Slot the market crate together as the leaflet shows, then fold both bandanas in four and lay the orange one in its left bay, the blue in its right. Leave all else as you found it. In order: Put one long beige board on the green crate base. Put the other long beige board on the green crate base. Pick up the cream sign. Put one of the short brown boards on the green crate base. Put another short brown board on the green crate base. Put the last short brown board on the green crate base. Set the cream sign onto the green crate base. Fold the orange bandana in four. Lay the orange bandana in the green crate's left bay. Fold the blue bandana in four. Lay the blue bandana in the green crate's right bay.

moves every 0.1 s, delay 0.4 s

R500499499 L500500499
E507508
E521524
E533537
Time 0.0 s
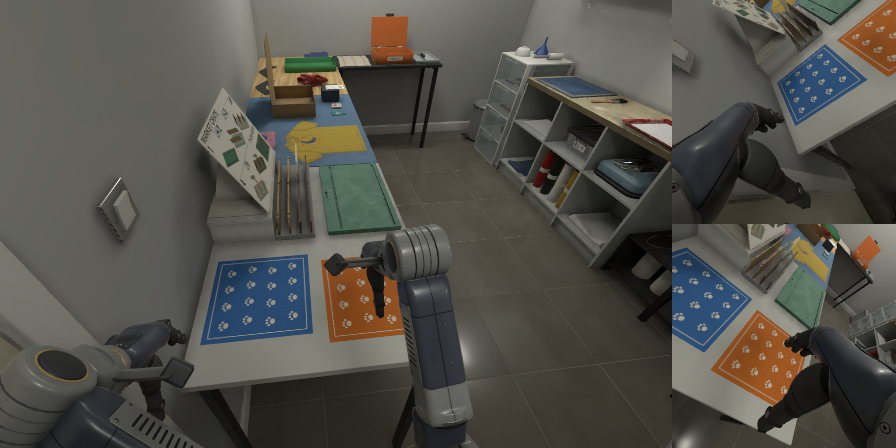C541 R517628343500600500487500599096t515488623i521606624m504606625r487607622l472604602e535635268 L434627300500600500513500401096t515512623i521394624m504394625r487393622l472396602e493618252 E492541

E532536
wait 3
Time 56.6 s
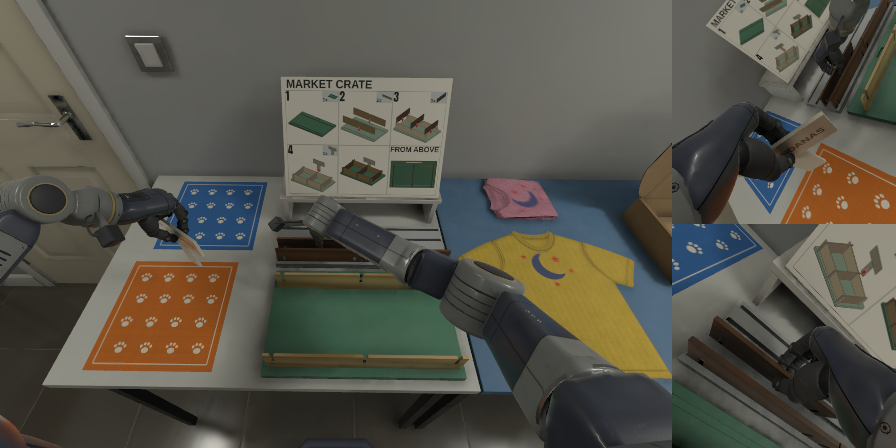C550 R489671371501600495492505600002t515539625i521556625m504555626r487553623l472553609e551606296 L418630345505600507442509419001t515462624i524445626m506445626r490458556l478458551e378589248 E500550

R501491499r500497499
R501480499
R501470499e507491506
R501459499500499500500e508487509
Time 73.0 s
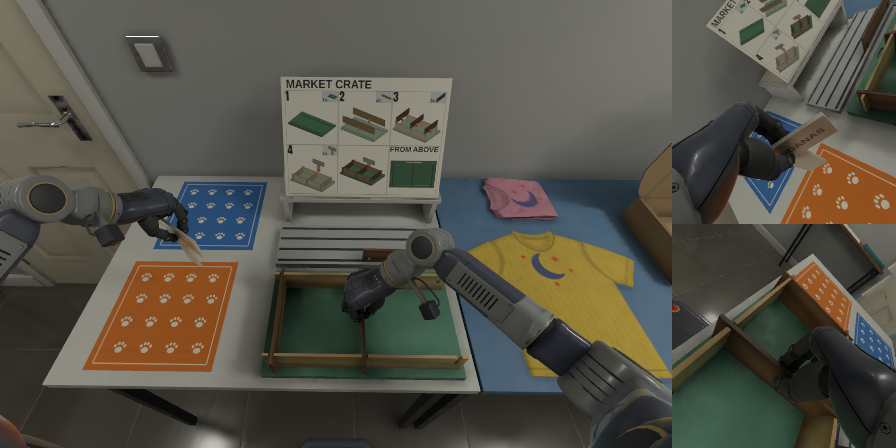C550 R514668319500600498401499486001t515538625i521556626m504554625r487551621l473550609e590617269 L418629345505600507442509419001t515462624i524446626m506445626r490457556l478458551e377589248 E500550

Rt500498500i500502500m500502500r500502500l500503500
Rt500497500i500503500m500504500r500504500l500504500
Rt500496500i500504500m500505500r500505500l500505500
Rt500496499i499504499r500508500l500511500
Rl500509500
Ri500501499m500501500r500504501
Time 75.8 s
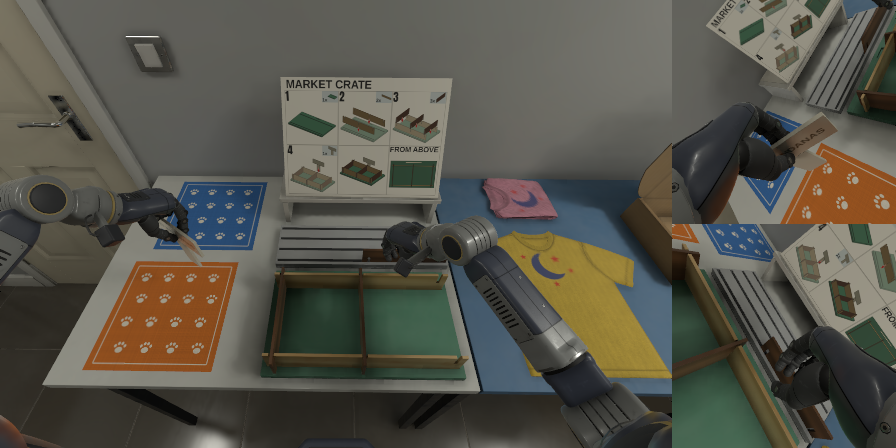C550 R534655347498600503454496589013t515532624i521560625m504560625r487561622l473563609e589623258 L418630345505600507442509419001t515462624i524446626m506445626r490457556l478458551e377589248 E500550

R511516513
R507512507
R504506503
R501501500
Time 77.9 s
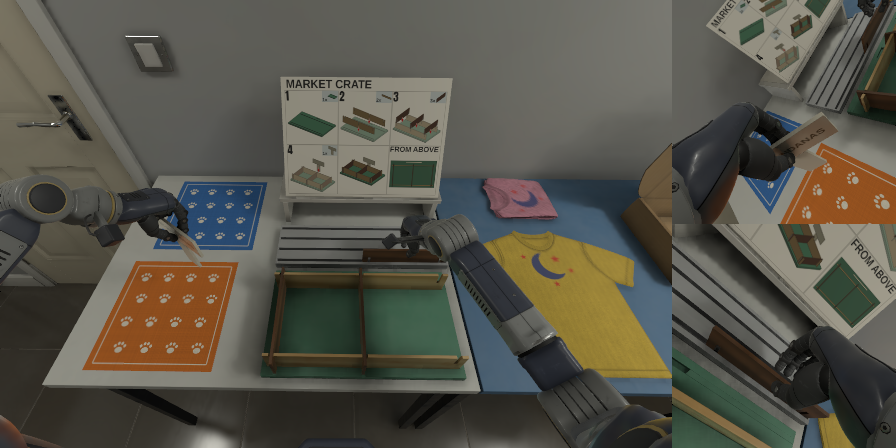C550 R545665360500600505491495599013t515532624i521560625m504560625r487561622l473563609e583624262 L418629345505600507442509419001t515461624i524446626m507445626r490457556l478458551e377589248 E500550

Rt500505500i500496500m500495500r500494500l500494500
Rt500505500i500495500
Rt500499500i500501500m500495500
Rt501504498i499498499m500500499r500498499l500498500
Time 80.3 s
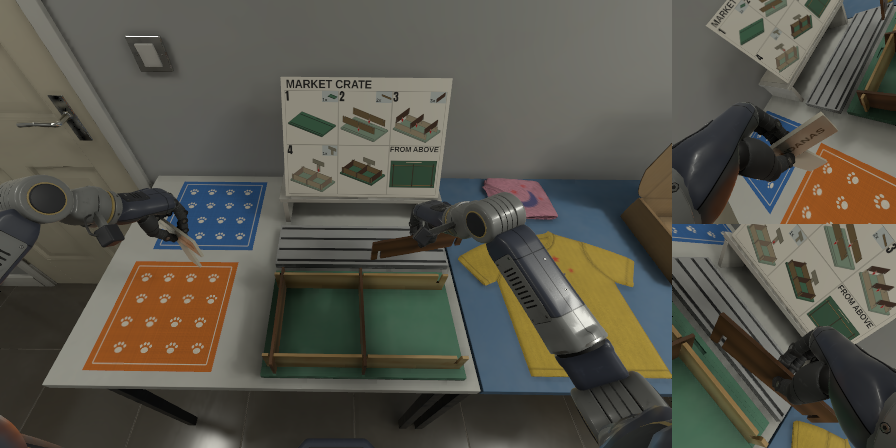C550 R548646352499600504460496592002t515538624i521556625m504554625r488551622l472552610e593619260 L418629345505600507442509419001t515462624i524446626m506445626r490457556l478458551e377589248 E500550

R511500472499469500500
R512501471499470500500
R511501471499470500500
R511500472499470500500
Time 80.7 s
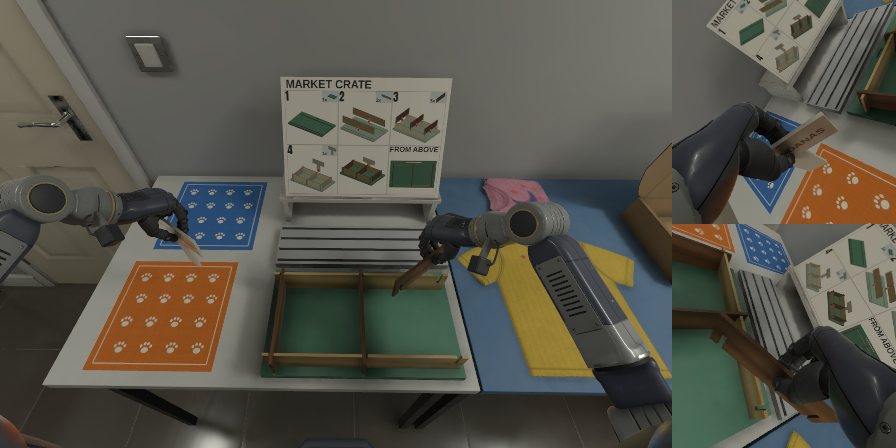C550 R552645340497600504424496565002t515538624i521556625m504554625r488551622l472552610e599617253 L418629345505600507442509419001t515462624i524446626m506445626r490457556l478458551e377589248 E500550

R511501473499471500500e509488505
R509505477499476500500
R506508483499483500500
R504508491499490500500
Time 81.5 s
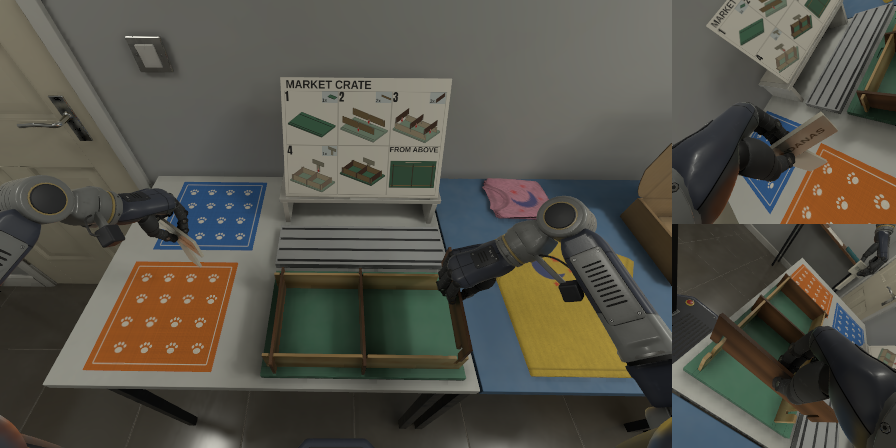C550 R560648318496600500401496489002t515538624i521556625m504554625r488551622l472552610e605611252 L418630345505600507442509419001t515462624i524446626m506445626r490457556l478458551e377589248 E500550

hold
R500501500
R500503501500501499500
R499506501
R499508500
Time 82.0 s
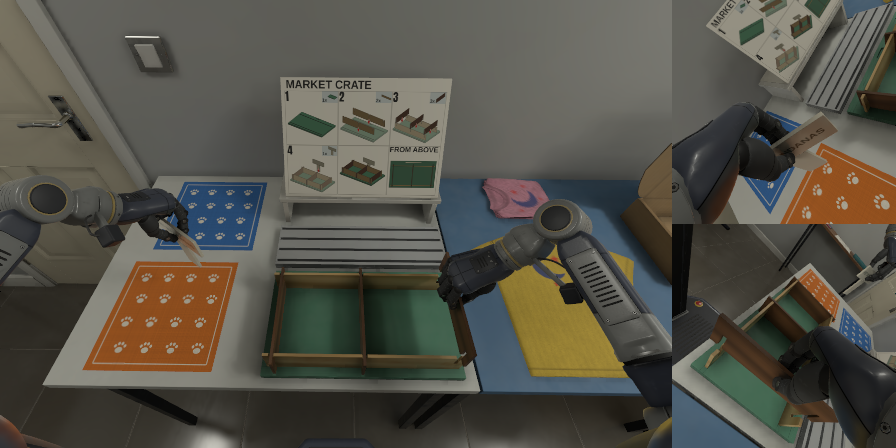C550 R560650317496600499401496485002t515538624i521556625m504554625r488551622l472552610e605611252 L418630345505600507442509419001t515462624i524446626m506445626r490457556l478458551e377589248 E500550

R500512499
R500514499
R500514499
R500511499
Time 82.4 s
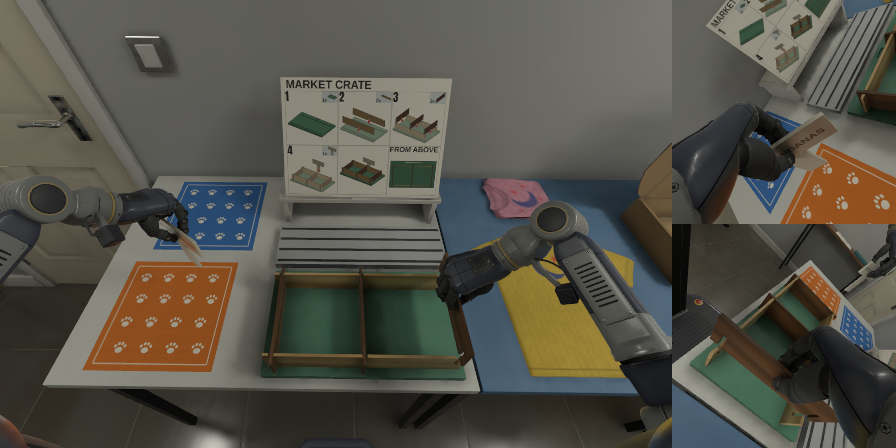C550 R560652318497600499401497486002t515538624i521556625m504554625r488551622l472552610e605612252 L418630345505600507442509419001t515462624i524446626m506445626r490457556l478458551e377589248 E500550

R500506499
hold
hold
hold
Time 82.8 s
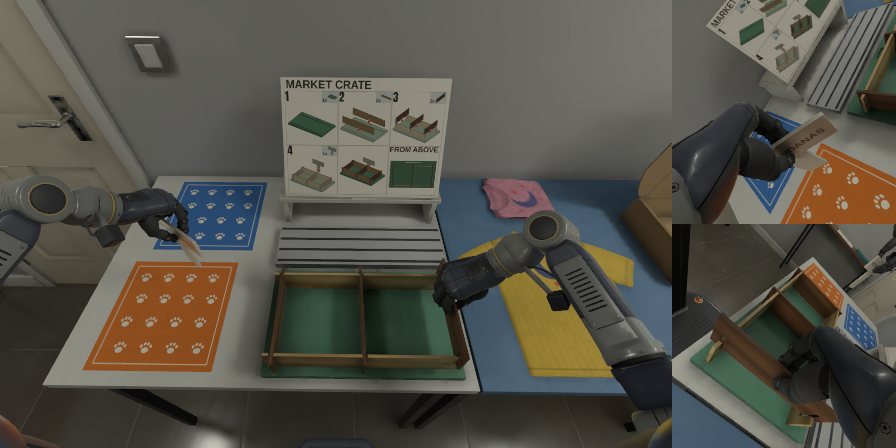C550 R560658318497600499401497486002t515538624i521556625m504554625r488551622l472552610e603613252 L418630345505600507442509419001t515462624i524446626m506445626r490457556l478458551e377589248 E500550

R501500499501500500500
R501501498
R501503498
R501506499i499493498r500499499
R500510499
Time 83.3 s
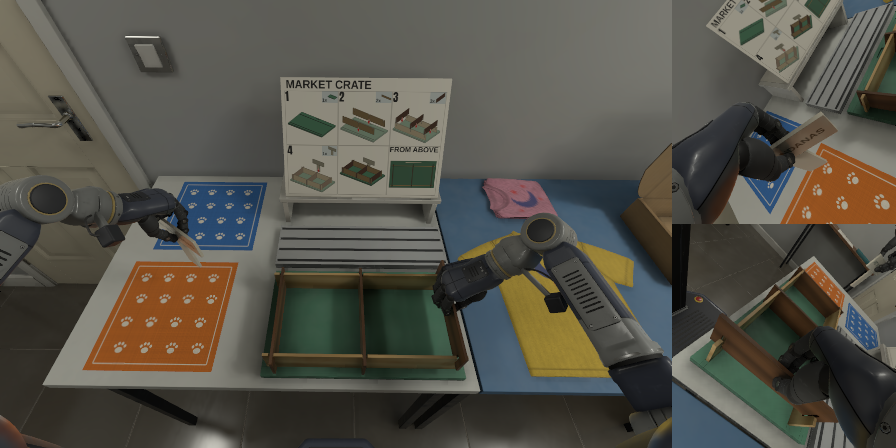C550 R560659318497600499401497486002t515538624i521556625m504554625r488551622l472552610e603614252 L418630345505600507442509419001t515462624i524446626m506445626r490457556l478458551e377589248 E500550

R500513498e499502499
R500514498e499502499
R500514499e498502500
R500510499
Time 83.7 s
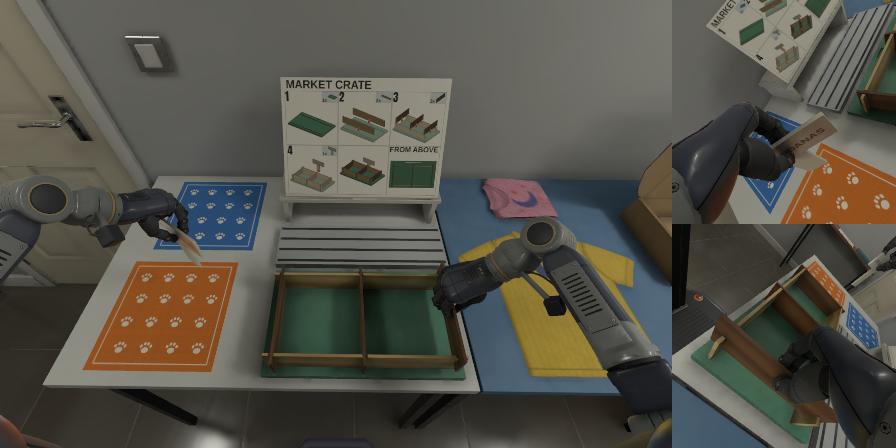C550 R560660318497600500401497486002t515538624i521556626m504554625r488551622l472552610e602615251 L418630345505600507442509419001t515462624i524446626m506445626r490457556l478458551e377589248 E500550

R500505499
R500502499
hold
hold
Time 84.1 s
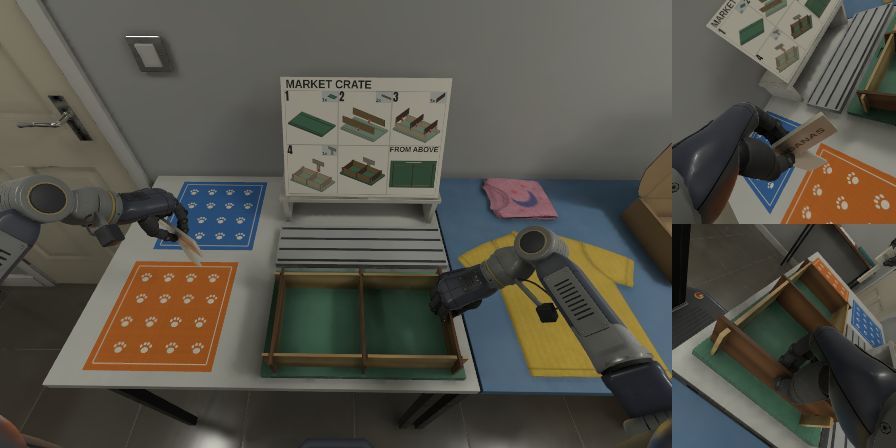C550 R560667317497600500401497486002t515538624i521556626m504554625r487552621l472552610e601616250 L418629345505600507442509419001t515462624i524446626m506445626r490457556l478458551e377589248 E500550

Rt499505498i500496498m500499499r500499500 L508499500500499500500
Rt501500500i500499500m500500501r500500501 L517500502499497500500
R501500499t500499500i500502500m500502500r500502500l500502500 L530500505497494500500
R501499499t500498500i500503500m500503500r500503500l500503500 L541500507495492500500e503491528
R501495499t500497500i500504500m500504500r500505499l500505500 L549500508495491500500e506489536
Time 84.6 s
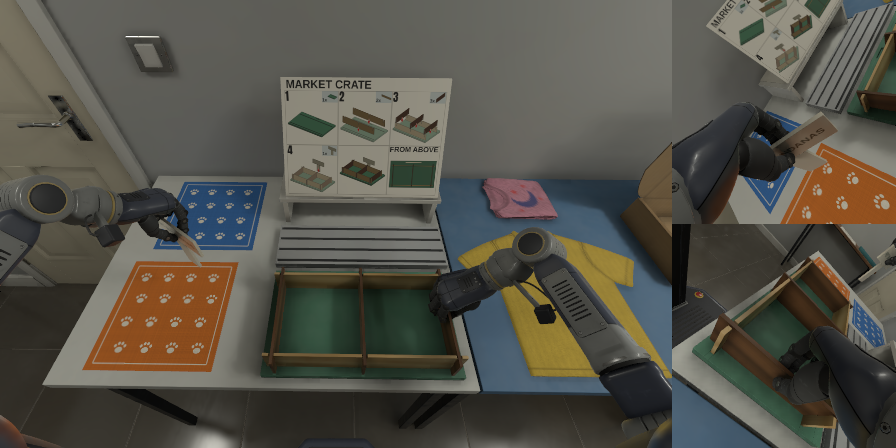C550 R560668318497600500401497486002t515538624i520556626m504554625r487552621l472552610e601616251 L418630345505600507442509419001t515462624i524446626m506445626r490457556l478458551e377589248 E500550

R501489500t500501500i500499500m500501500r500500499l500501500 L552499509495490500500e510491540
R502481502501502500500t500493500i500507500m500508500r500509500l500510500 L553499509494490499500e516494544
R503475506500504500500t500485500i500515500m500515500r500514500l499518500 L552500509494490499500e521495545
R506475513500509500500t500483500i500517500m500515500r500520501l500517500 L552500509495490499500e526496545
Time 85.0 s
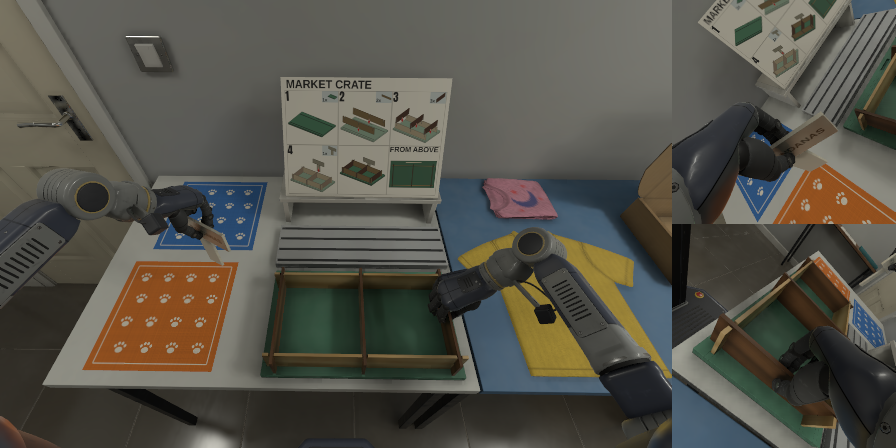C550 R560668317497600500401497486006t515536624i521558626m504556625r487554622l472555610e601616250 L432630348505600502450504414001t515462624i524446626m506445626r490457556l478458551e378587255 E500550

R510480521500513500500m500511500r500514500l500511500 L552500509495490500500e530496544
R512484525500516500500l501507499 L552500509495490500500e535496543
R513485527500518499500 L552500509494489499500e540496541
R513486528500519499500m500501500 L552500509494489499500e543495538
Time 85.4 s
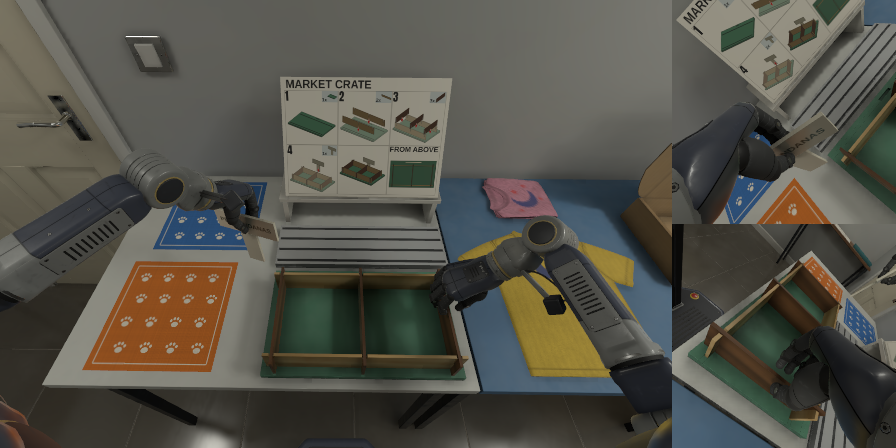C550 R561659320497600500400497491027t515526625i521569626m504568625r487565621l472568610e603614251 L455630352506600494463496407001t515462624i524446626m506445626r490457556l478458551e384584273 E500550

R513486528500518499500l500501500 L551500509495490500500t502488496m499508496e546495534
R513487527500518499500 L551501508495490500500e550496530
R512487526500517499500 L549503507495491499500e549496524
R510489522500515499500 L544510504496493499500
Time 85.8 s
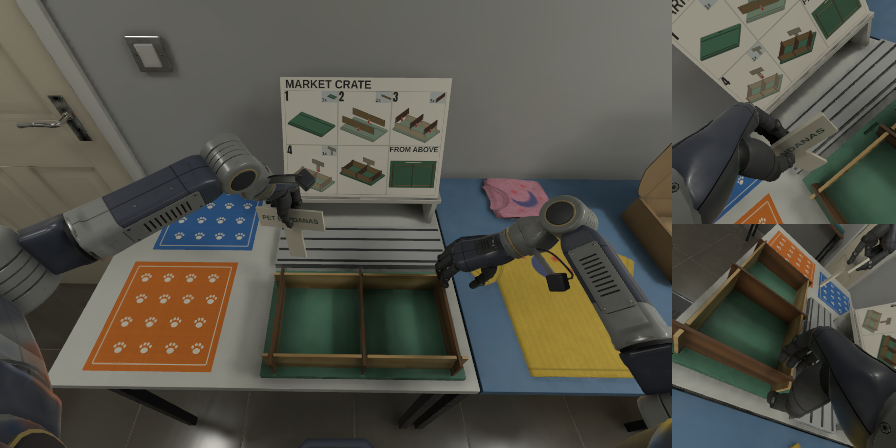C550 R567652331498600500401498516043t515518625i521576626m504575625r487576621l473578609e604611255 L478631356508599486478488403001t515462624i524446626m506445626r490457556l478458551e399582292 E500550

R507491517500512499500 L538519501498495500500
R503494509501507499500 L526527497499497500500
R501496503 L515530494
L505528494e507512498
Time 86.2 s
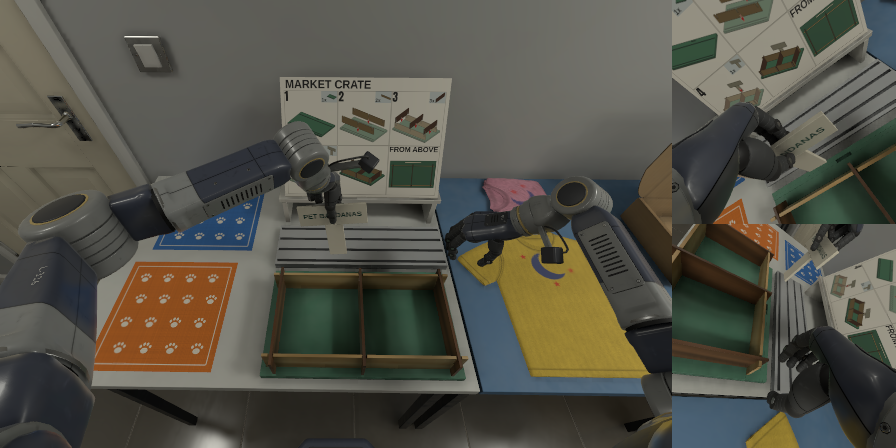C550 R572647343499600500409499541043t515518625i521576626m504576625r487576621l473578609e605607260 L500632359511597479491480402001t515462624i524446626m506446626r490457556l478458551e420580305 E500550

L501524495e503509498
L499517497
L499511497
hold
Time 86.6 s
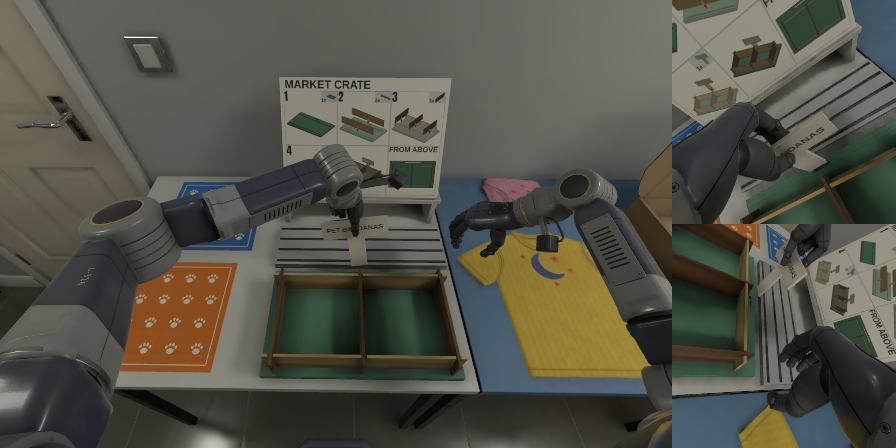C550 R574645347500600500413500549043t515518625i521576626m504576625r487576621l473578609e605606261 L510643358511597477495478403001t515462624i524446626m506446626r490457556l478458551e432585307 E500550

hold
hold
hold
hold
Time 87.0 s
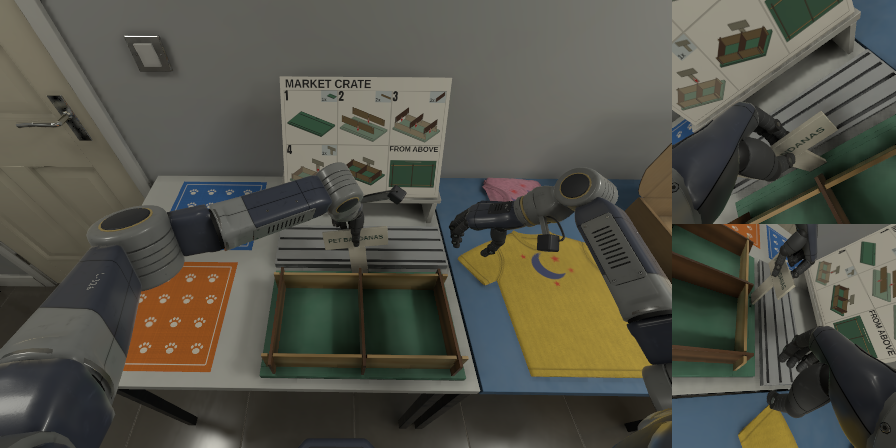C550 R574644347500600500413500549043t515518625i521576626m504576625r487576621l473578609e606605262 L511651357512597478495478403001t515462624i524446626m506446626r490457556l478458551e433588306 E500550

R498499499 L498500499
L497500500
R498499499 Lt501488496m500506497
hold
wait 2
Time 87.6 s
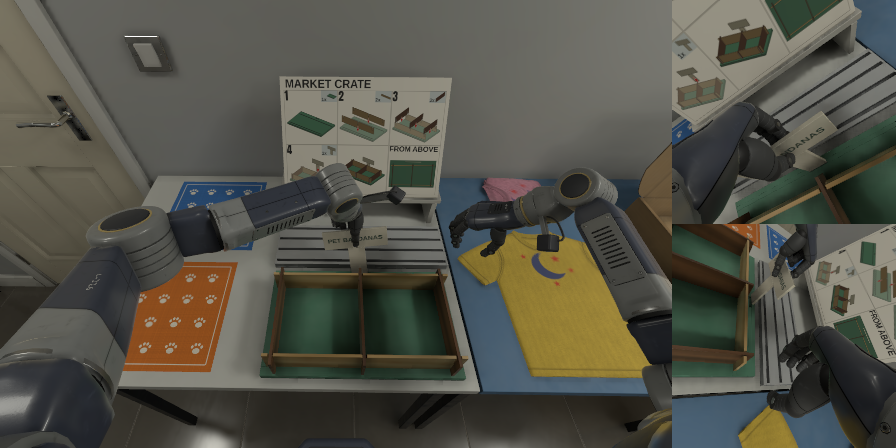C550 R574644347500600500413500549043t515518625i521576626m504576625r487576621l473578609e606605262 L511651357512597478495478403001t515462624i524446626m506446626r490457556l478458551e433588306 E500550

L499500498500500499500
L499501498
L498503498499501498500
L499504498
L499503499
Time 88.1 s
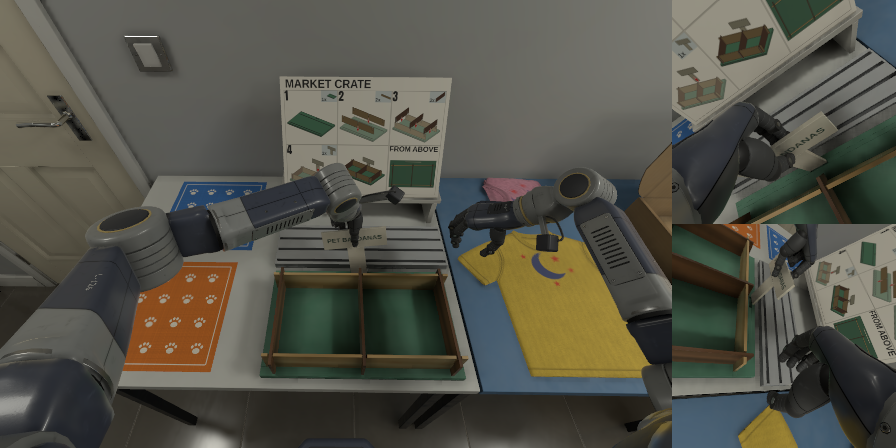C550 R574644347500600500413500549043t515518625i521576626m504576625r487576621l473578609e606606262 L510651357512597478495478403001t515462624i524446626m506446626r490457556l478458551e433588306 E500550

L499503499
L499502499
hold
L499500500
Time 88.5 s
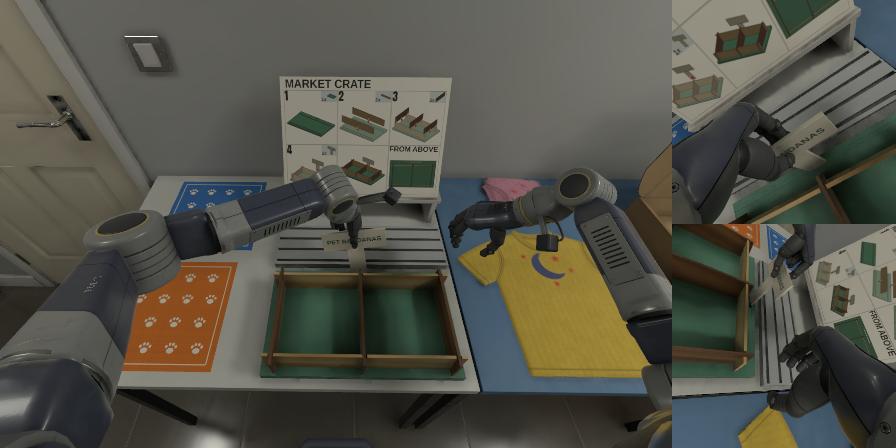C550 R574644347500600500413500549043t515518625i521576626m504576625r487576621l473578609e606606262 L510652357513596477494477403001t515462624i524446626m506446626r490457556l478458551e432589305 E500550

L498500501
L498500501
L498500499
L498499497502500500500
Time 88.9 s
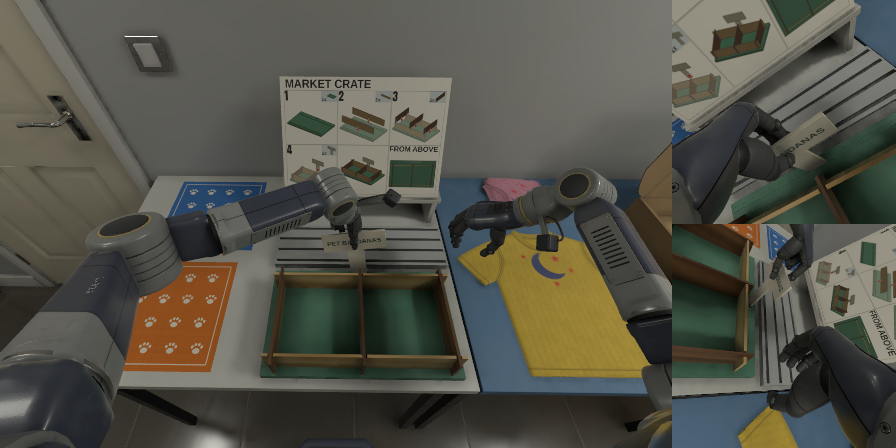C550 R574644347500600500413500549043t515518625i521576626m504576625r487576621l473578609e606606262 L510653357513596477494477403001t515462624i524446626m506446626r490457556l478458551e432590305 E500550

L498499496503499500500
L499499495504499501500
L499499495504499501500
L499499495503500501500
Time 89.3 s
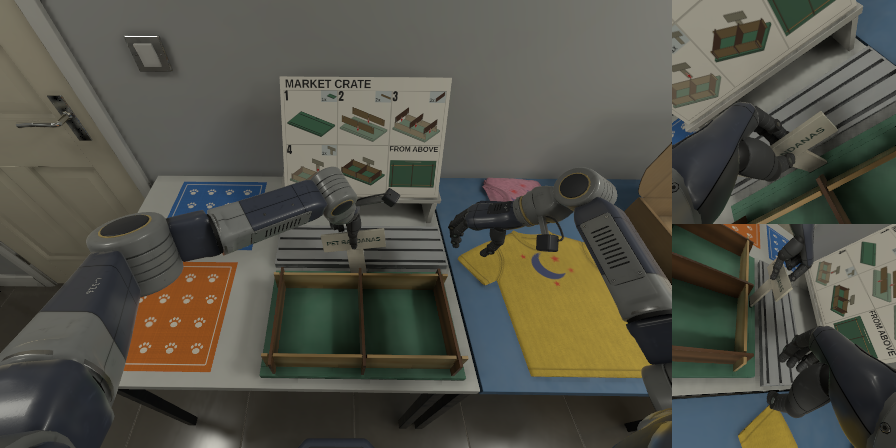C550 R574644347500600500413500549043t515518625i521576626m504576625r487576621l473578609e606606262 L510654358513596477494477403001t515462624i524446626m506446626r490457556l478458551e432590305 E500550

L500499495503500501500
L501499493506499503500
L504499490507499504500
L506499489508499505500e509497503
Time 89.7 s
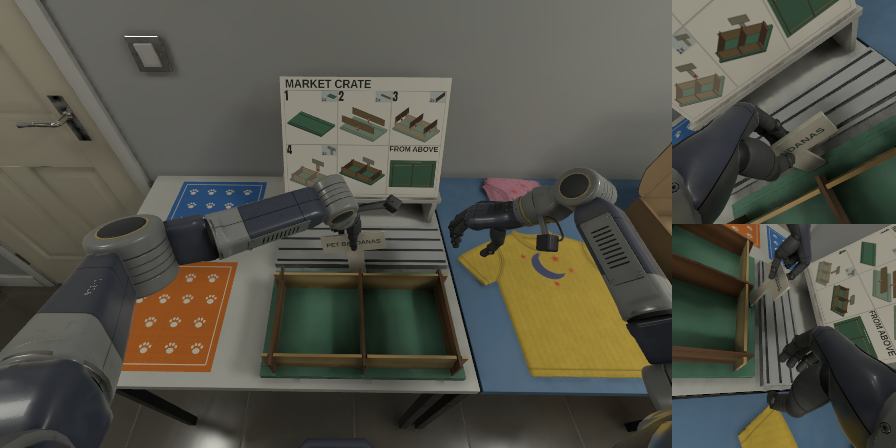C550 R574644347500600500413500549043t515518625i521576626m504576625r487576621l473578609e606606262 L510654356513597481495482402001t515462624i524446626m506446626r490457556l478458551e431591304 E500550

L506500489509499506500e511496504
L507501488510500507500
L506501489509500507500
L504502492506500504500
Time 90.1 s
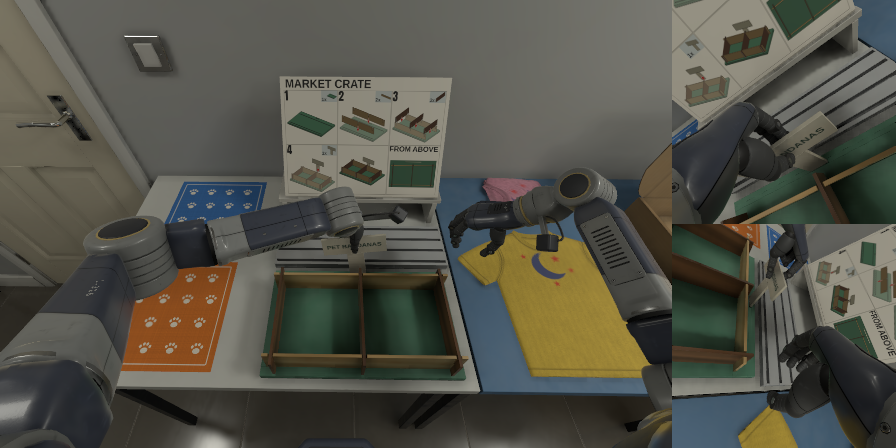C550 R574644347500600500413500549043t515518625i521576626m504576625r487576621l473578609e606606262 L511654354509599490496490401001t515462624i524446626m506446626r490457556l478458551e431591304 E500550

L502502495503500502500
hold
hold
L499500499
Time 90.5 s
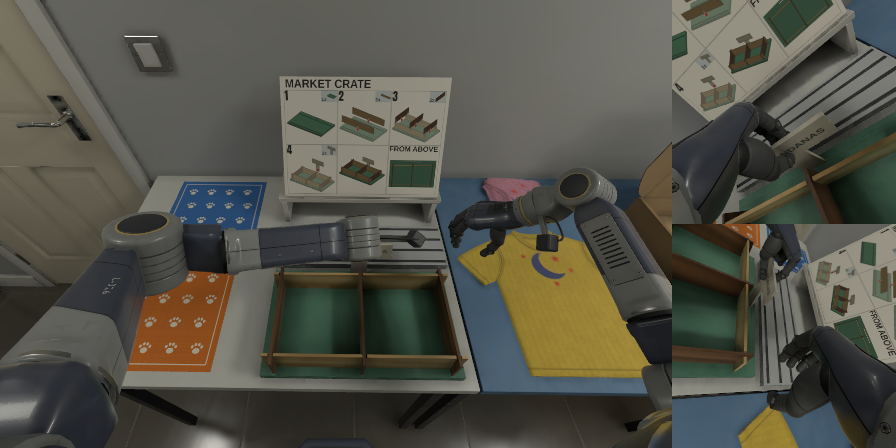C550 R574644347500600500413500549043t515518625i521576626m504576625r487576621l473578609e606606262 L513654350499600504497504400001t515462624i524446626m506446626r490457556l478458551e436590305 E500550

Lt500488495
hold
hold
L499501499
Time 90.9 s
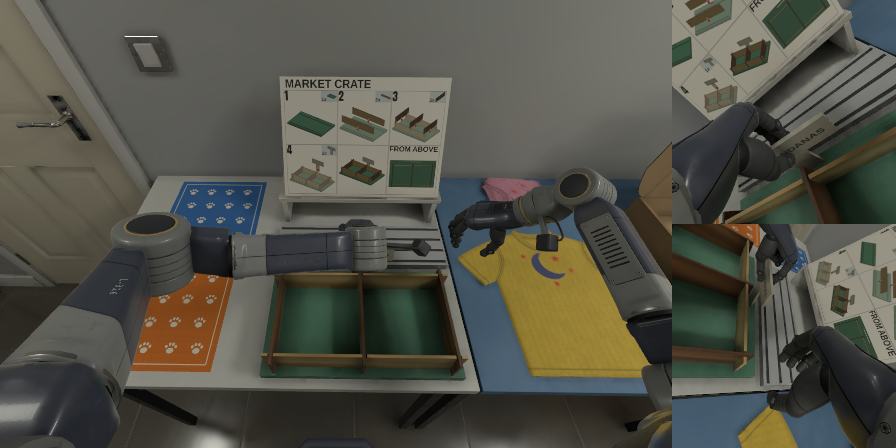C550 R574644347500600500413500549043t515518625i521576626m504576625r487576621l473578609e606605262 L514655349498600506497506400001t515462624i524446626m506446626r490457556l478458551e438591305 E500550

hold
L499501498
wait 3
L499500499t500491497i499505498m500505498
Lt500493499i499504499m500504499
Lt500495499i500503499m500503499
L499500499t500496499i500502499m500502499
L499500499t500498499i500501499m500501499
Lt500500499i500499500m500499500
Lt500502499i499498500m500498500
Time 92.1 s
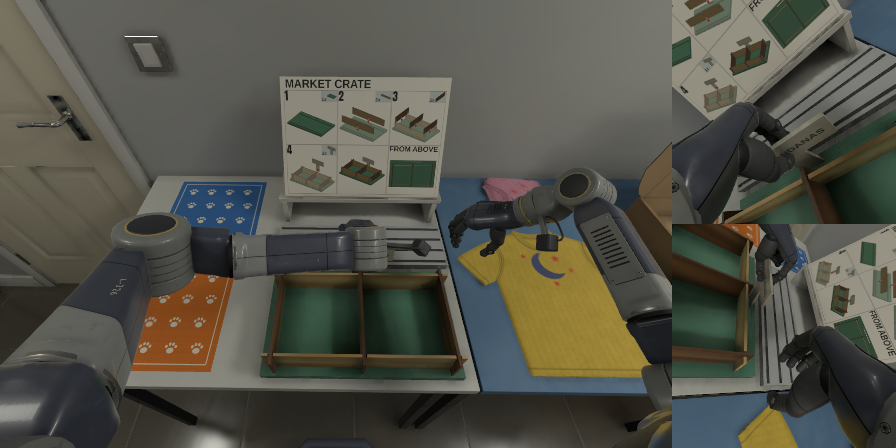C550 R574644347500600500413500549043t515518625i521576626m504576625r487576621l473578609e606606262 L514655349498600506497506400002t514463624i524446626m506446626r490457556l478458551e438591305 E500550

L499499499t500502500i500497500m500497500
Lt500502500i500498500
Li500497500m500497500r500501502l500501501
Lt501500500r500503503l501502503
Lr500502506l501502506
Lt501500501r500500504l500501504
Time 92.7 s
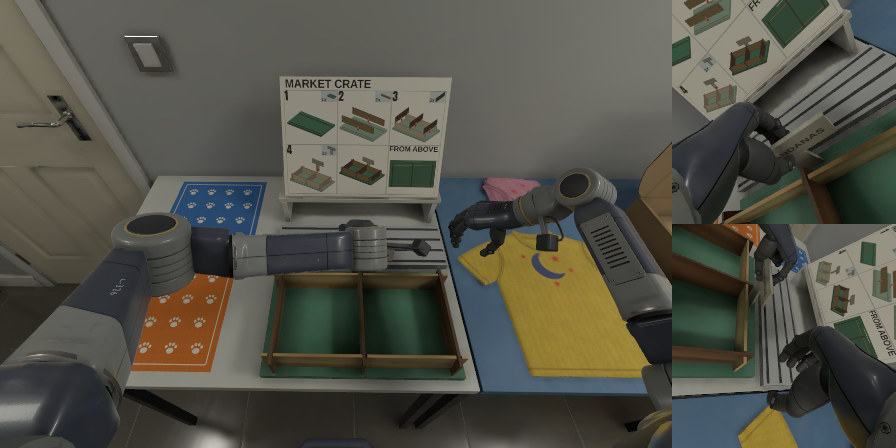C550 R574644347500600500413500549043t515518625i521576626m504576625r487576621l473578609e606605262 L514655349498600506497506400006t514465623i524444625m506444626r490457556l478458551e438591305 E500550

Lt500505501i500495500m500495500r500500503l500500502
Lr500500502l500500502
L499499499t500504500r500500502
Lr500500502
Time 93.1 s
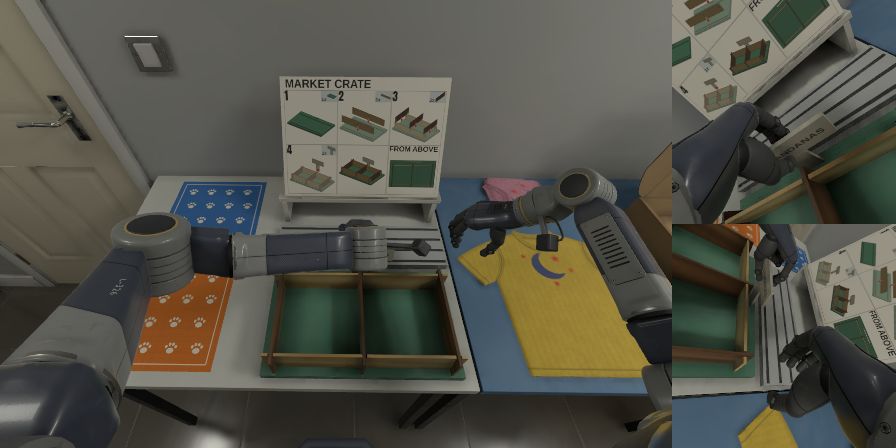C550 R574644347500600500413500549043t515518625i521576626m504576625r487576621l473578609e606606262 L514655349498600506497506400010t514466624i524441625m506441626r490459559l478460554e438591305 E500550

Lr500500502l501500501
Lr500500502l501500501
hold
Lr500501501l500501501
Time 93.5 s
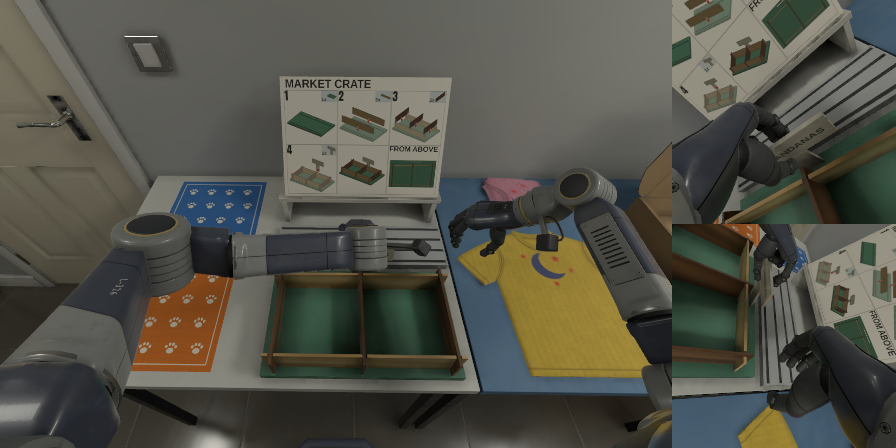C550 R574644347500600500413500549043t515518625i521576626m504576625r487576621l473578609e606606262 L514655349498600506497506400019t514470625i524436625m506436626r490459563l478460558e438591305 E500550

hold
Rt500496500i500503500m500504500r500504500l500504500 L499498499t500504500i500496500m500496500
Rt500490500i500509500m500510500r500510500l500507500 L499494499t500513500i500488500m500488500
Rt500491500 L499487499t500520500i500480500m500480500
R497499498500501500500 L499475499i500483500
R493499496500504500500l500501500 L498466499e497483506
R482498492500510500500l500501500 L491466496e492482505
R471497488500517499500l500501500 L482472491t501502500
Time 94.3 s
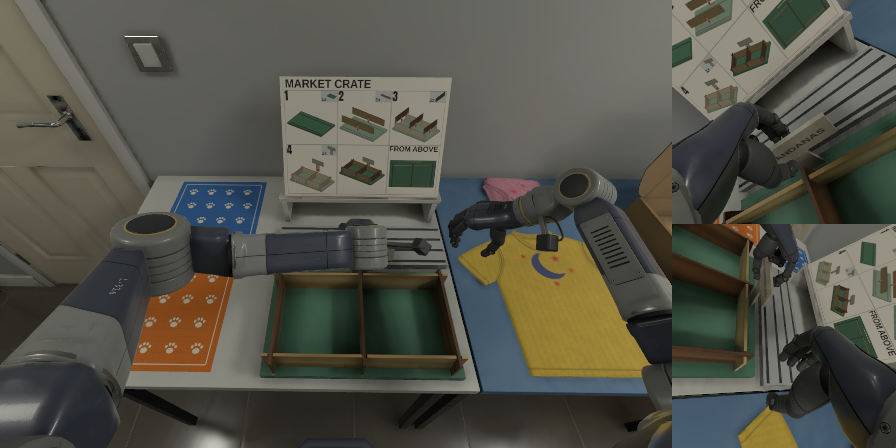C550 R574644347500600500413500549050t515514625i521580626m504580625r487580621l473582609e606606262 L514654349498600506497506400028t515475624i524432625m506431626r490460566l478461559e437590305 E500550

R461496484500523499500l500502500 L468483485499499499500
R455496482500527500500 L457494481e457501488
R452495482501528500500 L451500479498500499500e453501483
R452495482501528500500 L450501478e451501478
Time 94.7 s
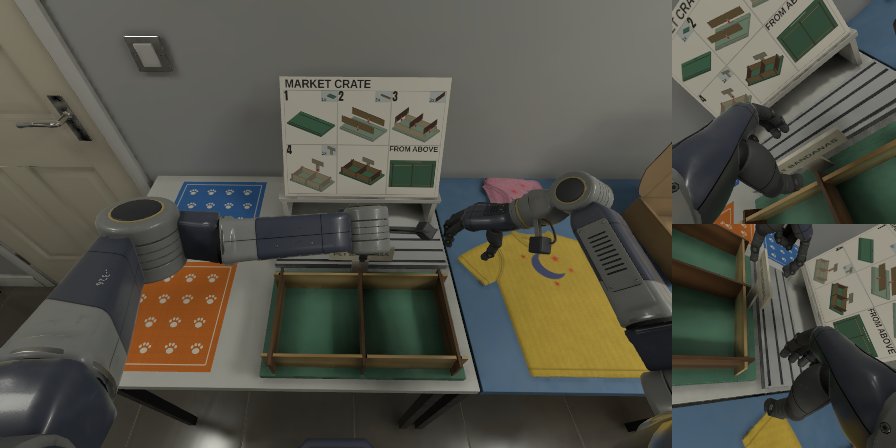C550 R570644346500600500417500555062t515508625i521585626m504585625r487586621l473586609e605608259 L513642349498600506497506400061t514491624i524415625m506415626r490460566l478461559e435585307 E500550

R453496482500529500500 L450502477498500500500e451500473
R454496483500529501500 L450502478497500500500e453498469
R456495483501528500500 L454502480e457497467
R459496484501526500500 L460501482498500499500e465495468
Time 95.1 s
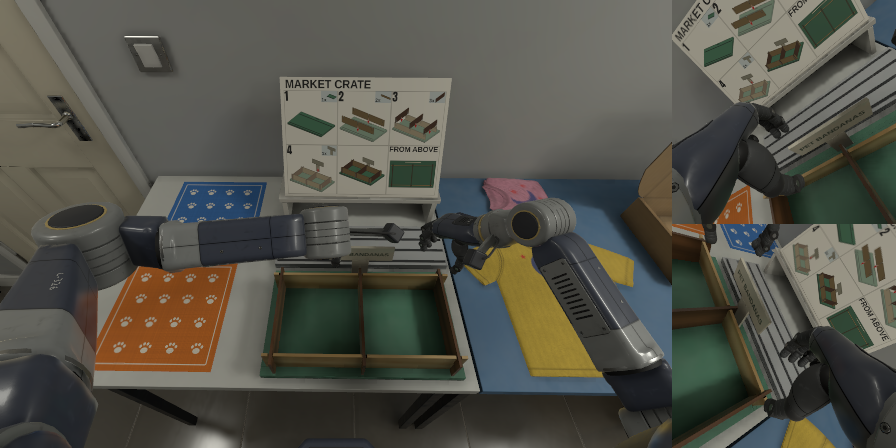C550 R552643339501600500443500582062t515508625i521585626m504585625r487586621l472588609e599616252 L496637342499600505498505400062t515492624i524415625m506415626r490460566l478461559e418584303 E500550

R470497488500519500500 L473501487
R482498492500512500500 L486501493
R493499497500506500500 L497500497
R499500499
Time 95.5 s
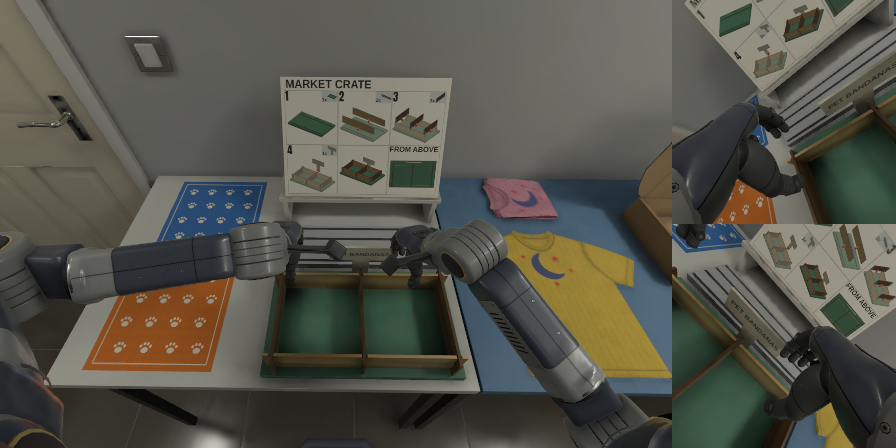C550 R532642332500600500482500598062t515508625i521585626m504585625r487586621l472588609e587624256 L475638333500600502498502400062t515492624i524415625m506415626r490460566l478461559e397584290 E500550

L501499499
hold
hold
hold
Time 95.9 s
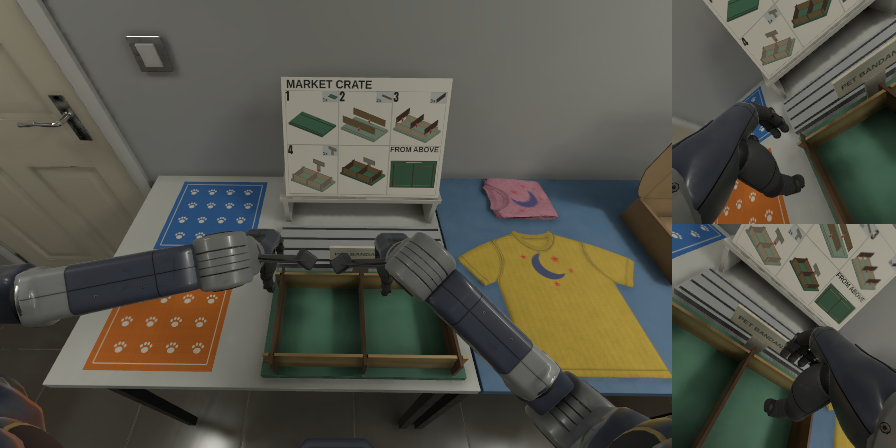C550 R523641328500600501502499600062t515508625i521585626m504585625r487586621l472588609e580626262 L468639329501600501498501400062t515492624i524415625m506415626r490460566l478461559e390583282 E500550

R501500499
L501499500
hold
L501499499
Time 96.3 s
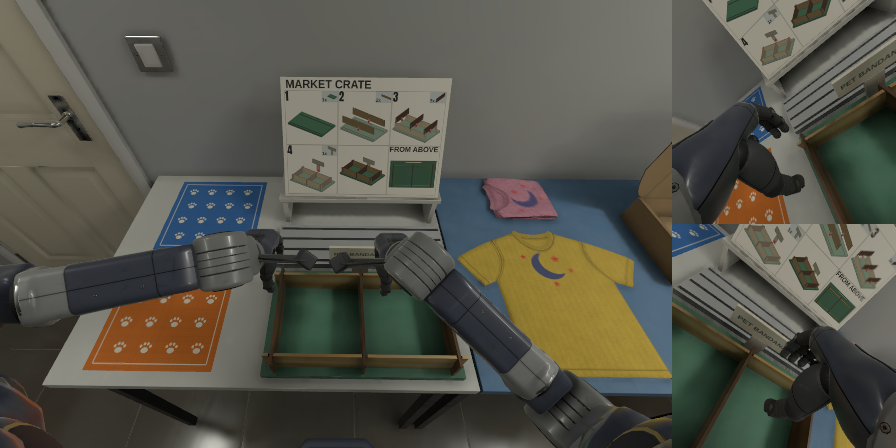C550 R523641328500600500502500600062t515508625i521585626m504585625r487586621l472588609e579626262 L467639329500600501498501400062t515492624i524415625m506415626r490460566l478461559e390583282 E500550

hold
hold
Li500499500
Lt500505501i499494501m500496500r500501505l501500501
